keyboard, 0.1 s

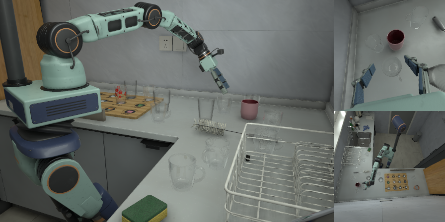R 289 317 1319, 54 82 -16, -29 0 -96, 100. Base. Camera 447, 0 31 95, 100 1 0

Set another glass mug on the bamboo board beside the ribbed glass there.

> f10 s1
